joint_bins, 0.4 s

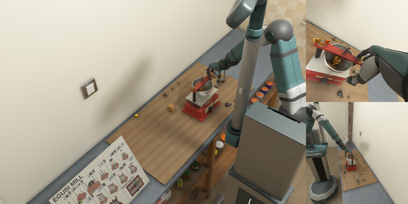R joints -69 23 123 -2 -1, 227 484 244, 1 0 -100, 35 94 0, 43, tips 16 8 124, 21 89 126, 6 43 74. Torso joints 739. Base. Camera -890 -191 1378, 48 51 -71, 67 -74 -8

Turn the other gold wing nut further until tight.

131 126 130 127 128 106 128 128 128 126 126 127 128 128 128 128 128 128 128
